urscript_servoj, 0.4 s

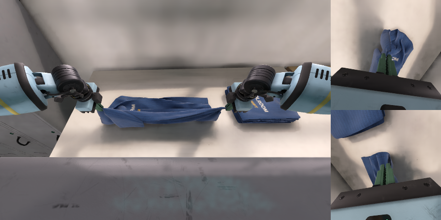R joints 94 58 -99 111 -110 71 148, 463 -291 975, 26 0 -96, -96 0 -26, 4. L joints 94 59 -98 112 -109 71 -33, 459 299 976, 26 0 -97, 97 1 26, 3. Torso joints 515. Base. Head 0 52. Camera 91 0 1432, 62 0 -79, 0 -100 0
servoj([1.6397, 1.0110, -1.7260, 1.9455, -1.9184, 1.2334, 2.5829]) # right
rq_move(247) # right
servoj([1.6358, 1.0342, -1.7175, 1.9479, -1.9051, 1.2374, -0.5748]) # left
rq_move(247) # left
set_torso([0.515])
set_base([0.000, 0.000, 0.0000])
set_head([-0.0004, 0.9077])

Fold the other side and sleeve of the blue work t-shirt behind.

servoj([1.5423, 1.0793, -1.7727, 2.0877, -2.0952, 1.1728, 2.7128]) # right
rq_move(251) # right
servoj([1.5515, 1.1059, -1.7791, 2.0912, -2.0808, 1.1651, -0.4439]) # left
rq_move(249) # left
